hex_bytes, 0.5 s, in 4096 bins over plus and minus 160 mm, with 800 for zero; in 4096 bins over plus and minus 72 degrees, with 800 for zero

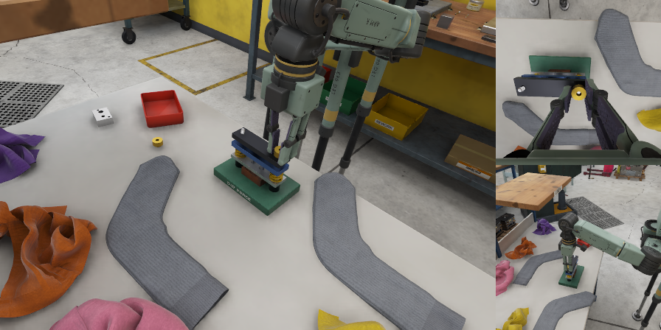R 86 352 457, 0 100 0, 74 0 -68, 23. Base. Camera 480, 5 66 75, 100 -7 0

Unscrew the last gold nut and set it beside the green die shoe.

7FF7FD80180180062EE09800800800
